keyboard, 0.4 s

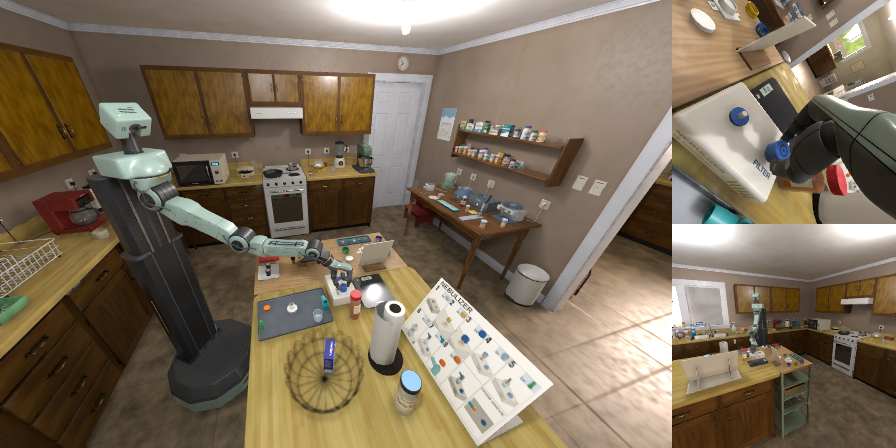R 47 816 829, 14 95 -27, 92 -2 39, 18, tips 20 30 149, 20 80 150, 8 54 76, -13 52 68. Base. Camera 1822, 1 49 87, 100 -1 0

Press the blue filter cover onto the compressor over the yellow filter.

> f5 x15
